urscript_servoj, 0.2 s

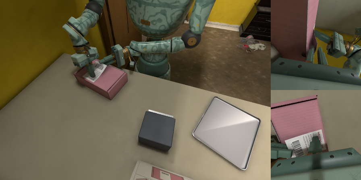R joints 42 8 -37 79 67 -110 -19, 535 -73 85, 17 20 -96, 98 -1 17, 0. L joints 20 8 -70 83 86 50 -2, 453 -79 93, 91 -41 -2, 1 -3 100, 13. Torso joints 372. Base. Camera 775 358 546, -48 -35 -81, -55 84 -3
servoj([0.7398, 0.1434, -0.6502, 1.3843, 1.1686, -1.9121, -0.3376]) # right
rq_move(255) # right
servoj([0.3536, 0.1422, -1.2200, 1.4442, 1.4970, 0.8689, -0.0323]) # left
rq_move(225) # left
set_torso([0.372])
set_base([0.000, 0.000, 0.0000])

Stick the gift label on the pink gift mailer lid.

servoj([0.7396, 0.1432, -0.6507, 1.3806, 1.1656, -1.9068, -0.3415]) # right
servoj([0.3181, 0.1700, -1.2196, 1.5008, 1.4890, 0.8814, -0.0611]) # left
set_base([0.000, 0.000, 0.0004])
